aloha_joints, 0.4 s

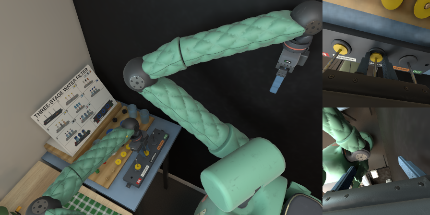R joints 124 -11 23 125 14 110 27, 102 -365 1523, 0 0 -100, 0 -100 0, 110. L joints 92 13 -100 107 -72 79 -86, 548 -167 929, -33 -2 -94, 6 -100 0, 31. Torso joints 652. Base. Camera 133 316 2059, 34 -54 -77, -86 -51 -2
[1.605, 0.232, -1.742, 1.873, -1.250, 1.373, -1.507, 0.28, 2.167, -0.201, 0.400, 2.188, 0.237, 1.923, 0.471, 1.00, 0.652, 0.000, 0.000, 0.000]

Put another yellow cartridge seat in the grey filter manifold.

[1.605, 0.232, -1.741, 1.872, -1.249, 1.374, -1.509, 0.38, 2.166, -0.201, 0.400, 2.188, 0.238, 1.923, 0.471, 1.00, 0.652, 0.000, 0.000, 0.000]
